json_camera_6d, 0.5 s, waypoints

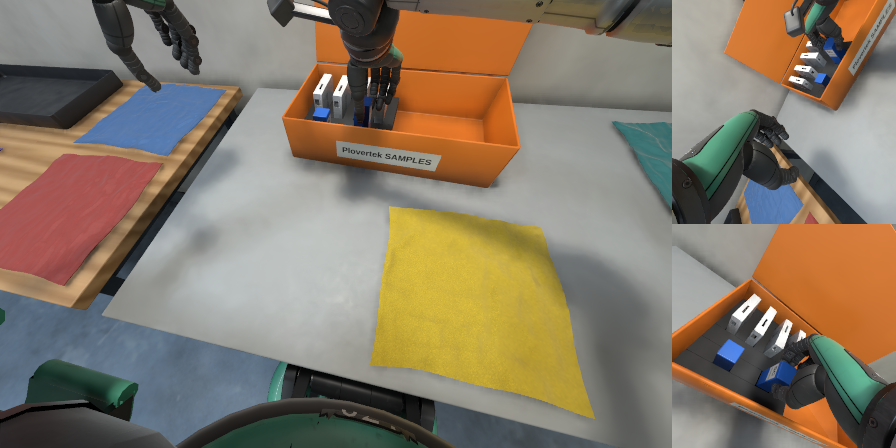R 52 -221 431, 6 51 86, 29 -83 47, 26, tips 16 28 124, 22 68 125, 4 69 125, -13 64 121, -28 66 109. L -239 -221 325, -15 38 91, -60 70 -39, 45, tips 15 -17 124, 21 -77 126, 4 -77 126, -13 -78 122, -27 -79 110. Base. Head 12 44. Camera 360, -6 -51 -86
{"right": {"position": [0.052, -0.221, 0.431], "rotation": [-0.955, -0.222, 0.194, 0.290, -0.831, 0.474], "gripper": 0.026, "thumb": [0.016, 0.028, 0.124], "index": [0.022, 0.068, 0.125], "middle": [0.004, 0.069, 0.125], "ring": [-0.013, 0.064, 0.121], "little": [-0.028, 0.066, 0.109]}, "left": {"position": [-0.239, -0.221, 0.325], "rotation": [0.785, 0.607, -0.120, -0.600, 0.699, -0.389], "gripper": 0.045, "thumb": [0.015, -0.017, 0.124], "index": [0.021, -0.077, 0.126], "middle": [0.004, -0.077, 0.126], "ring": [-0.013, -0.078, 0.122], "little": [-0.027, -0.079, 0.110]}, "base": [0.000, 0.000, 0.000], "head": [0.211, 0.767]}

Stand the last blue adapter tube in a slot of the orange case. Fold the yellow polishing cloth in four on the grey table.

{"right": {"position": [0.052, -0.217, 0.437], "rotation": [-0.955, -0.222, 0.194, 0.290, -0.831, 0.474], "gripper": 0.011, "thumb": [0.017, 0.041, 0.121], "index": [0.021, 0.059, 0.123], "middle": [0.004, 0.064, 0.123], "ring": [-0.013, 0.064, 0.121], "little": [-0.028, 0.066, 0.109]}, "left": {"position": [-0.239, -0.221, 0.325], "rotation": [0.785, 0.607, -0.120, -0.600, 0.699, -0.389], "gripper": 0.045, "thumb": [0.015, -0.017, 0.124], "index": [0.021, -0.077, 0.126], "middle": [0.004, -0.077, 0.125], "ring": [-0.013, -0.077, 0.122], "little": [-0.027, -0.078, 0.110]}, "base": [0.000, 0.000, 0.000], "head": [0.211, 0.767]}
